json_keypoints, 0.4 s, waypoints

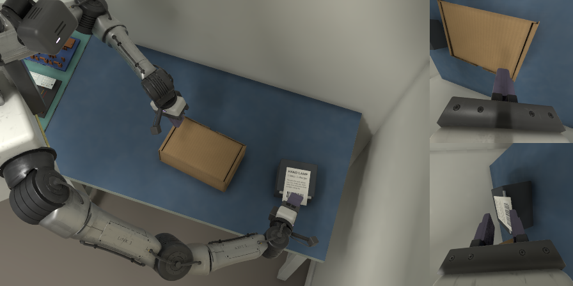R 677 -408 101, 77 52 -37, -23 -32 -92, 32. L 456 -35 164, 21 -32 -92, -57 73 -38, 0. Base. Camera 186 -723 1780, 20 33 -92, 90 -43 4
{"right": {"points": [585.1, -470.4, 145.9, 683.1, -399.5, 124.8, 671.0, -415.8, 77.1]}, "left": {"points": [431.7, 3.2, 274.9, 450.6, -28.0, 160.2, 462.0, -42.6, 167.8]}, "base": [0.0, 0.0, 0.000]}

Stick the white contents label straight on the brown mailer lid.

{"right": {"points": [603.9, -440.6, 134.4, 702.3, -370.0, 114.1, 690.3, -386.3, 66.2]}, "left": {"points": [432.1, 4.1, 275.0, 451.1, -27.2, 160.3, 462.4, -41.8, 167.9]}, "base": [-0.4, -0.4, -0.002]}
